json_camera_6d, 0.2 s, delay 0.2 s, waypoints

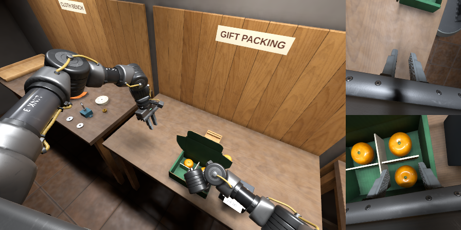R 132 316 758, 23 36 90, 85 37 -37, 61. L -102 52 798, 22 78 59, -53 60 -60, 25. Base. Head 15 45. Camera 820, 0 -71 -71
{"right": {"position": [0.132, 0.316, 0.758], "rotation": [0.465, -0.858, 0.217, 0.854, 0.370, -0.366], "gripper": 0.061}, "left": {"position": [-0.102, 0.052, 0.798], "rotation": [0.820, 0.181, -0.543, -0.529, 0.601, -0.600], "gripper": 0.025}, "base": [0.000, 0.000, 0.000], "head": [0.260, 0.786]}

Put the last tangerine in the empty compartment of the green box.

{"right": {"position": [0.155, 0.293, 0.732], "rotation": [0.367, -0.898, 0.243, 0.912, 0.296, -0.284], "gripper": 0.065}, "left": {"position": [-0.101, 0.052, 0.797], "rotation": [0.826, 0.173, -0.536, -0.517, 0.611, -0.600], "gripper": 0.025}, "base": [0.000, 0.000, -0.001], "head": [0.260, 0.788]}
